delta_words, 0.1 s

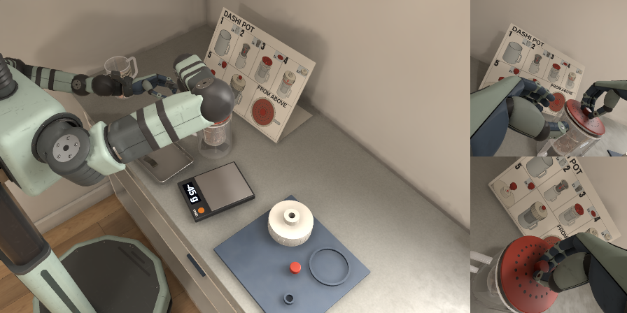R -66 944 940, 0 100 0, 61 0 79, 12, tips 13 26 104, 17 53 105, 3 49 105, -11 46 102. L -203 929 993, 83 17 -52, -53 0 -85, 37, tips 13 -15 104, 18 -65 105, 4 -65 105, -11 -65 102. Base. Camera 1130, 0 78 62, 100 0 0

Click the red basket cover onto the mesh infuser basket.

R right 1 down 11 tipaway 0 close 12t500510497i500494498m501497498r500500500 L right 0 tipaway 0 open 1t500501500i500500500m500500500r500500500
